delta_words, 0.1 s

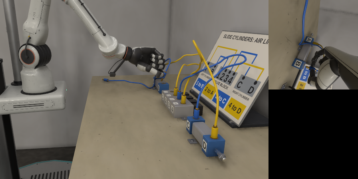R 150 242 1072, 82 41 -41, 44 2 90, 0, tips 26 51 155, 33 80 157, 9 64 89, -14 62 79, -32 59 72. Base. Camera 332, 0 28 96, 100 0 0

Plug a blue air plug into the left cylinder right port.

R away 1t501508496i495491495m500501498r500500499l500501499 B500500500
